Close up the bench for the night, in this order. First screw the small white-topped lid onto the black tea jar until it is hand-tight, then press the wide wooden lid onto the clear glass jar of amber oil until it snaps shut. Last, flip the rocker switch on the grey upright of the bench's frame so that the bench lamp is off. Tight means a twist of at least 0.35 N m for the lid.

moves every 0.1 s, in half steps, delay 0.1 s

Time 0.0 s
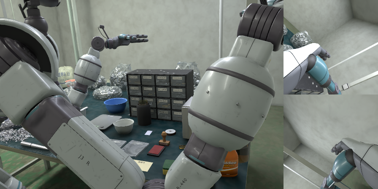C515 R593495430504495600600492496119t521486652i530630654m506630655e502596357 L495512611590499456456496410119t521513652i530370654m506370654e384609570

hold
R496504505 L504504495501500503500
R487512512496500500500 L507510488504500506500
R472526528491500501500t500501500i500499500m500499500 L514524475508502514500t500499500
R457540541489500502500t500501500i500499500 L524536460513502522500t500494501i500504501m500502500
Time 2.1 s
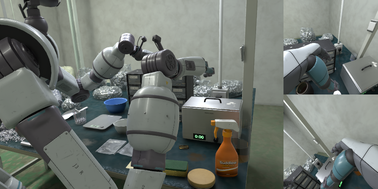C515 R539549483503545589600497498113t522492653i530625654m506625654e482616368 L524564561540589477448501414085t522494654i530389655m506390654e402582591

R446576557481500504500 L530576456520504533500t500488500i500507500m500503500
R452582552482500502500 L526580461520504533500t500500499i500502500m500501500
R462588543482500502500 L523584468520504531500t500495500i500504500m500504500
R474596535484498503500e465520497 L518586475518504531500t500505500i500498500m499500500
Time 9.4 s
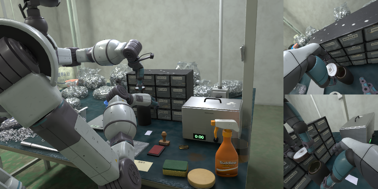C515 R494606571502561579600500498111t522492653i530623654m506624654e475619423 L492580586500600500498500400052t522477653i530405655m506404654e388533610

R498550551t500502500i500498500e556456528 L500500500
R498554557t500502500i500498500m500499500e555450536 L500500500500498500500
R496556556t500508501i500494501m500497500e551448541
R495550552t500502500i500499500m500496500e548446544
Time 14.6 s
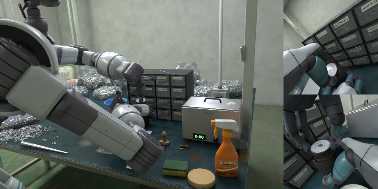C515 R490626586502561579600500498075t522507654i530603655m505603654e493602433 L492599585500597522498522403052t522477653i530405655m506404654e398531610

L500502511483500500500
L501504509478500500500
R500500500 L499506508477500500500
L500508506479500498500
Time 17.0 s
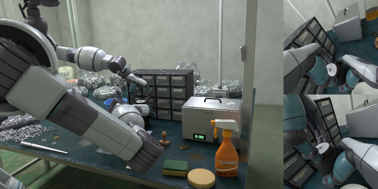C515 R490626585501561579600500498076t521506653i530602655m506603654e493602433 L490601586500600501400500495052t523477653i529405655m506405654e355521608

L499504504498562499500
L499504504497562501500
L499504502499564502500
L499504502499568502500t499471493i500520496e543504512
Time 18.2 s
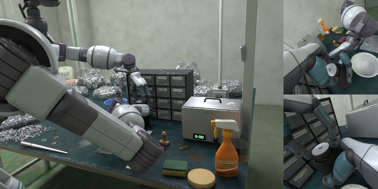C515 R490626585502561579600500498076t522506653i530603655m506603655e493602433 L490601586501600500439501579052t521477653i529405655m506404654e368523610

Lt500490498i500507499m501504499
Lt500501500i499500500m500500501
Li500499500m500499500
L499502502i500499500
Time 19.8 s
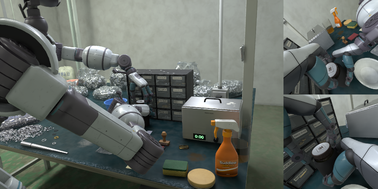C515 R490626586502561579600500498076t521506653i530603655m506603655e493602433 L490602586499600500412499548067t521485653i530399655m506398654e359521609

L501498496501438498500
L501500498501440498500
L503500499503438499500
L501500498502436501500
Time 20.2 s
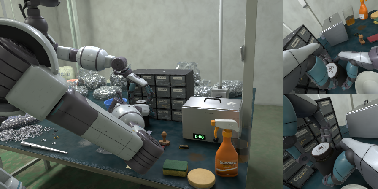C515 R490626586501561579600500498076t521506653i530603655m506603655e493602433 L491601586500600499400500506066t521485653i530399655m506399654e355521608

L503500499502434501500
Rt502530498 L503500499502430501500
L504500500503422499500
L504498500502414501500e562510513
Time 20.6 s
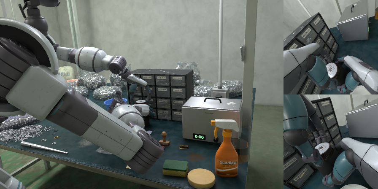C515 R490626586502561579600500498076t522506653i530603655m506603655e493602433 L491601586500600499409499460066t521485653i530399655m506399654e359522609

L502500501504406501500
L504498501504400501500
L502502501503396503500
L501500503503398503500e618522504
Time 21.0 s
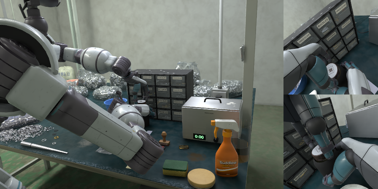C515 R490626586502561579600500498076t522506653i530603655m506603655e493602433 L491601586501600499453499412066t521485653i530399655m506399654e377526611

L499500502502410505500
L500498500502428505500
L499500497502458505500
L499500497503484503500
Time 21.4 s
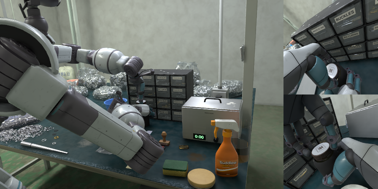C515 R490626586502561579600500498076t522506653i530603655m506603655e493602433 L492601587501600499509499400066t521485653i530399655m506399654e392529611

hold
L500500500t500498500i500501500m500501500
Lt500495500i500505500m500505500
Lt500492500i500508500m500508500
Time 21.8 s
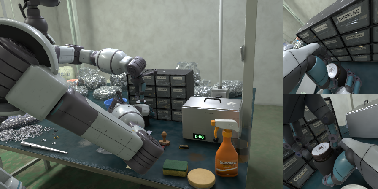C515 R490626586502561579600500498076t522506653i530603655m506603655e493602433 L492601587500600500512500401065t522485653i530399655m506399654e393529610

Lt500490500i500510500m500510500
Lt500494500i500502500m500500499
Lt501482497i500509498m500501499
Lt502469493i500517496m500506498
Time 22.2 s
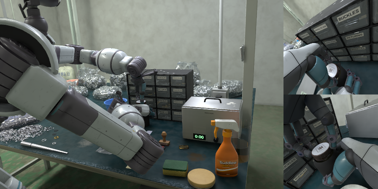C515 R490626586502561579600500498076t522506653i530603655m506603655e493602433 L492601587500600500512500401056t522481654i530405655m506405654e393529610

Lt503467492i500520496m500509498
L499500502500502500500t503465491i499524495m500513497
L499500502500520500500
L498500499500544500500i499524495
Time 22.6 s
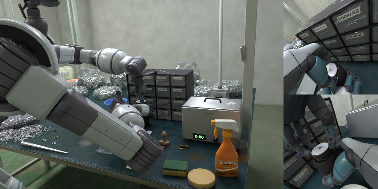C515 R490626586502561579600500498076t522506653i530603655m506603655e493602433 L492601587500600500510500401052t522478653i530405654m505405654e392529611

L498502499500572500500i500523495e426480504
L498502499498590499500t501467492i500522496m501511498
L497500501499600497500t501469493i500521496m501510498
L496502500499600497500t501470493i499520496
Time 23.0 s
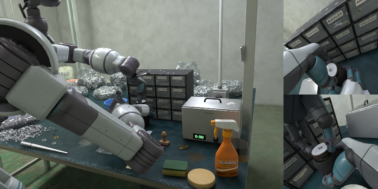C515 R491626585502561579600500498076t522506653i530603655m506603655e493602433 L492601586499600500461499408052t522478653i530406654m505406654e376525611

L496502499499598497500t501471494i499519497m501509498
L498502499497596497500t500473494i499518497
L499500502497588497500
L499500502497578497500t500474495i500517497
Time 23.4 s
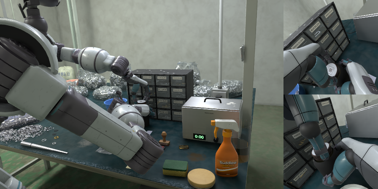C515 R490626585502561579600500498076t522506653i530603655m506603655e493602433 L491601586499600501412499453053t522479653i530406655m506406654e359522609

L500500500497570497500m501508498
L500500500497568497500
L499500502497566497500
L501500503498564499500
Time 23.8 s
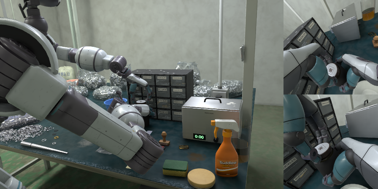C515 R490626586502561579600500498076t522506653i530603655m506603655e493602433 L491601586500600501400500500053t522479653i530406655m506406654e355521608

L502500501498564499500
L502500501498564499500
L500500500498566499500
L500500500498564499500t497472494i500518497e541506509
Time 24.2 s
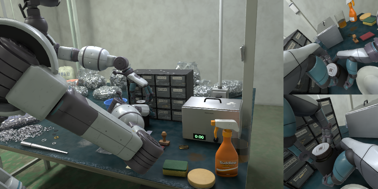C515 R490626586502561579600500498076t523506653i530602655m506603654e493602434 L491601587500600501409500542052t525479654i529405655m506407654e360522609

L501500498497558501500
L501500498497544501500t494473493i500520496
R500498500499496502500 L499500497t492473494
L498500499500510500500
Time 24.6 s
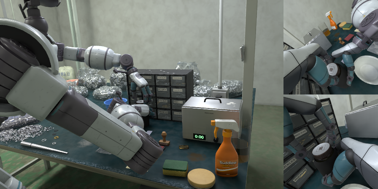C515 R491626586503561579600499497076t524506653i530602655m506603654e492602434 L491601586500600500429500570052t528478653i528404655m506407654e366523610

Rt498531498i499481498 Lt491471493i501522495m501508498
hold
R500500500t498523499i499486499m501493499 Lt495479496i501517497m501506499
Rt499508500i500495500m500498500 Lt498493499i500506500m500502500
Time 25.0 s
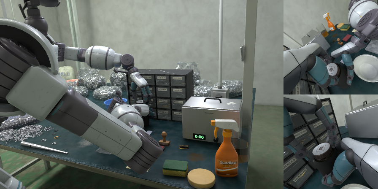C515 R490626586503562579600499497076t524506654i529602655m506603654e492602434 L491601587500600500429500571052t527478653i528404655m506407654e366523610

Rt500499500i501500500m500501500 Lt501500500i500499500m500499500
Ri501501500 Lt500501500
Rm500501500 Li500499500m500499500
Rt500501500i500501500m500501500 Lt498500500m500499500
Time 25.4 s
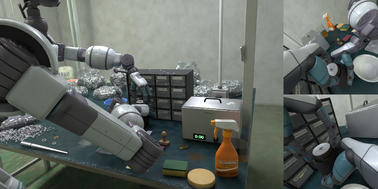C515 R490626586502562579600500498080t524503653i530604655m505604654e493602434 L491601586500600500430500571056t529480653i528402655m505406654e366523610

Rt500498500i500503500m500503500 Lt499502500i500497500m500497500
Rt499495500i500509500m500509500 Lt497507500i501494500m500492500
Rt498491500i500513500m500512500 Lt494508500i501495500
Rt498495500i500509500 Lt492507499i501498500
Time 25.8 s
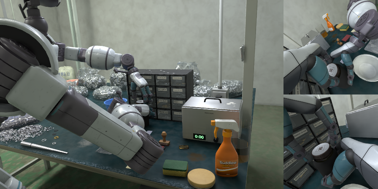C515 R490626586501562579600500498090t523500653i530610655m505610654e493602433 L491601586500600500430500572065t527485654i528398655m505400654e366523610

Rt499499500 Lt496501500m500499500
Rt499503500 Li501501500
Rt499503500 Lt500498500
hold
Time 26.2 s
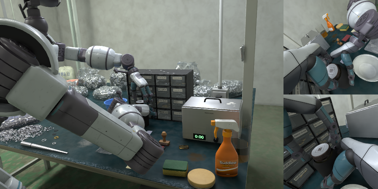C515 R490626586501562579600500499098t522498653i530617655m505617654e493602433 L491601586500600500431500572070t522487653i530397655m505398654e366523610

R501500498 L500498500t500499500
R500492489 L500492500
R501482475t500499500i500501500m500501500 L500480500
R501462451e525494462 L501462498
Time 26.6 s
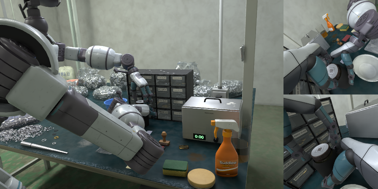C515 R490625584501562579600500499097t521499653i530617655m505617654e494602431 L491600586500600500431500572068t522486653i530398655m505398654e366523610

R500448432t500498500i500502500m500502500e535490447 L501444498
R502438417499494497500t500499500e545484433 L499430497
R504440412495488496500t500499500i500502500m500502500e552478426 L493428497
R511442408490482492500e562462415 L484428492
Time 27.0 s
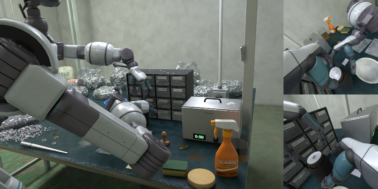C515 R491614570500562578600499501101t521497653i530619655m505619654e502599419 L490589586500600500430500572068t522486653i530398655m505398654e363521610

R518448406488474487500t500499500i500501500m500502500e570446407 L473434486t500502500i500498500m500498500
R524458404484470485500t500499500i500501500e573434397 L460442481t500506500i500495500m500494500
R526466403484468485500t500498500i500501500e569426391 L449454476t500502500i500498500m500498500
R530470404484466485500i500501500e564418387 L442462474t500504500i500497500m501497500
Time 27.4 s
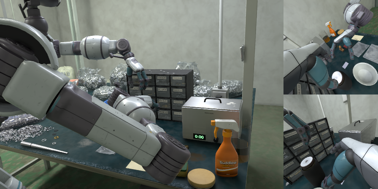C515 R494605551493569572598491518104t521496653i530620655m505621654e516587399 L484576583500600501430500572075t521489653i530395655m505394654e355518608

R534472404484466485500t500498500i500502500m501502500e556412382 L437470470t500502500
R535476402484466485500e547408381 L439478470t500505500i500495500m500495500
R535478402484468485500t500499500m500502500e538402382 L446480473t500502500i500498500m500498500
R536482400484468485500e530398383 L458488480t500504500i500496500m500496500
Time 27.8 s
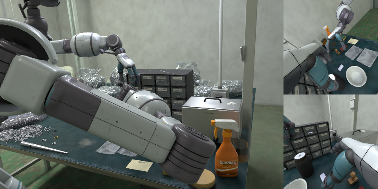C515 R500600531486577562590484541108t521493653i530623655m506622654e525570376 L472570577500600501430500572081t521493653i530391655m506391654e343517604

R537478403484466485500t500499500i500501500m500502500e520394386 L475492488t500506500i500494500m500494500
R539480404484466485500m500501500e512392389 L489498496t500509500i500491500m500491501
R539478404484466485500t500498500i500502500m500502500e502390394 Lt500511500i500489500m500489501
R537480403482468487500e495388400 Lt500511500i500489500m500489500
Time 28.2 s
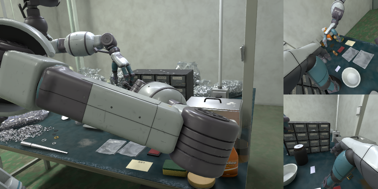C515 R507596511483585550576480561111t521492653i530624655m506624654e527549353 L467569575500600501430500572097t521501653i530383655m506383655e339517603

R535478402482468487500i500501500m500502500e489384406 Lt500511499i500490499m500489500
R535480402484468485500e481386416 L498500499i500493498m500492499
R537480403484466485500t501499500i500501500 Lt500504499i500497499
R536478405484466485500m500501500
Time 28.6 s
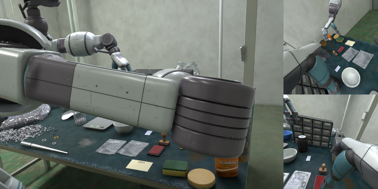C515 R514593491483592536559480578114t521491653i530625655m506626654e524527335 L467569575500600500430500572119t521513652i530373654m506371655e339516603

R536478405483468487500
R536480405483468487500e463396441
R537482403482468485500
R539486404482468485500
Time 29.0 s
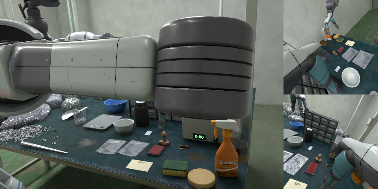C515 R521589471486596523538484591116t522490653i530626655m506626654e516509322 L467569575500600500430500572119t521514652i530372654m506370654e340517603

R540492406482468485500
R544508412482468487500
R549526422483468487500e480504473
R552552443483470487500e498512495
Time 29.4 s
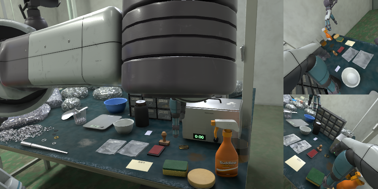C515 R529589452493599509515492599116t522490653i530626655m506626654e508506313 L467569575500600500430500572119t521514652i530372654m506370654e339517603

R554572460485474488500e514514514
R551588479490482492500e523524524
R547584490494490493500
R534566496
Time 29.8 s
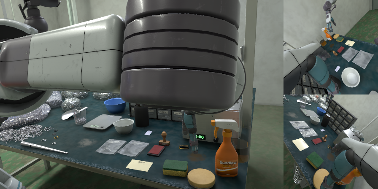C515 R539603444499600501499499600116t522490653i530626655m506626654e512511317 L467569575500600500430500572119t521514652i530372654m506370654e340517603

R522542498
R511520500
L500502500
R500498500500500500500
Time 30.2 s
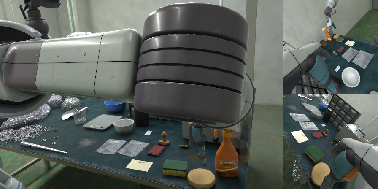C515 R543611444500600500498500600116t522490653i530626655m506626654e514513319 L467569575500600500430500572119t521514652i530372654m506370654e340517603

hold
hold
R500512500
R503528499t500501500
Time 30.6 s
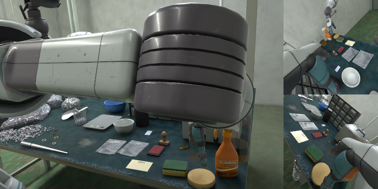C515 R543611443500600500498500600116t522490653i530626655m506626654e514513319 L467569575500600500430500572119t521514652i530372654m506370654e340517603

R505554498i500499500m500499500e508518512
R508572497t500501500i500498500m500498500e513524518 Le500498500
R507578498t500504501i500498501e514530520
R503578497t500502500i500499500e513534518 L500502500
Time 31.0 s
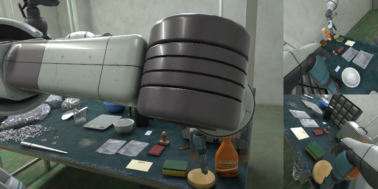C515 R544623443500600500498500600113t522491653i530624655m506625654e516519322 L467569575500600500430500572119t521514652i530372654m506370654e340517603

R504556500t500503500i500498500e510522514
R501544498t500505501i499495500m500498500
R500526500t499499500i500505498
R500516500i500506498m500499500
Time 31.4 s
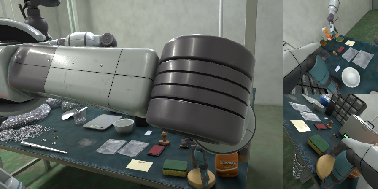C515 R545634443500600500498500600103t522496654i529617657m506624654e518523324 L467569575500600500430500572119t521514652i530372654m506370654e340517603

R500508500
Ri500505498
Ri500505498
Rt500501500i500503498m500498500
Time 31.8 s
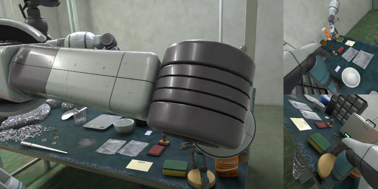C515 R545635443500600500498500600106t521493654i529618657m506623654e518523325 L467569575500600500430500572119t521514652i530372654m506370654e340517603

Rt500505500i500510498m500495500
Rt500508500m500492500
Rt500510499m500490500
Rt500509500m500495500
Rt500499500i500501500m500499500
